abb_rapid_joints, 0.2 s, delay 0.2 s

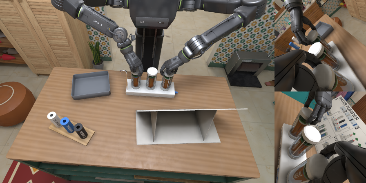R joints 116 44 -127 129 63 -37 51, 428 -75 165, -1 -2 -100, 67 75 -2, 49, tips 12 10 105, 20 72 105, 5 71 105, -8 34 50, -18 33 45. L joints 117 48 -129 119 115 -32 -29, 429 103 166, 0 2 -100, -17 99 2, 49, tips 13 -7 105, 20 -69 105, 5 -69 105, -8 -34 50, -18 -34 45. Torso joints 740. Base. Camera 1016 -37 775, -59 -3 -80, -7 100 2
T_ROB_R: MoveAbsJ [115.9,43.6,-126.6,129.5,62.9,-37.0,50.8], vmax, fine, tool0;
T_ROB_R: g_MoveTo 49.2;
T_ROB_R: Set_thumb [11.7,10.1,104.7];
T_ROB_R: Set_index [19.8,72.4,105.4];
T_ROB_R: Set_middle [4.8,71.4,105.1];
T_ROB_R: Set_ring [-8.4,33.8,50.1];
T_ROB_R: Set_little [-17.8,33.0,44.8];
T_ROB_L: MoveAbsJ [116.6,48.0,-129.1,119.2,115.2,-32.1,-29.4], vmax, fine, tool0;
T_ROB_L: g_MoveTo 49.4;
T_ROB_L: Set_thumb [13.1,-7.0,104.6];
T_ROB_L: Set_index [20.0,-68.9,105.2];
T_ROB_L: Set_middle [5.1,-69.1,105.2];
T_ROB_L: Set_ring [-8.3,-33.8,50.0];
T_ROB_L: Set_little [-17.9,-33.5,45.0];
Set_torso [740.0];
Set_base [0.0,0.0,0.0];

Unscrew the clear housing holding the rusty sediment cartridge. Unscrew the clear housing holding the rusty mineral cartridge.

T_ROB_R: MoveAbsJ [104.0,46.9,-113.6,115.5,113.7,-41.2,-35.0], vmax, fine, tool0;
T_ROB_R: g_MoveTo 34.6;
T_ROB_R: Set_thumb [14.5,40.0,97.6];
T_ROB_R: Set_index [18.1,53.4,103.5];
T_ROB_R: Set_middle [5.1,53.3,101.1];
T_ROB_R: Set_ring [-8.4,34.8,47.3];
T_ROB_R: Set_little [-17.7,33.7,43.7];
T_ROB_L: MoveAbsJ [117.4,49.0,-128.5,133.4,56.9,-41.1,60.4], vmax, fine, tool0;
T_ROB_L: g_MoveTo 34.1;
T_ROB_L: Set_thumb [16.2,-40.2,97.5];
T_ROB_L: Set_index [18.3,-52.0,102.5];
T_ROB_L: Set_middle [4.4,-52.3,101.2];
T_ROB_L: Set_ring [-8.3,-34.8,47.3];
T_ROB_L: Set_little [-18.0,-34.4,43.4];
Set_base [-0.1,0.0,0.0];
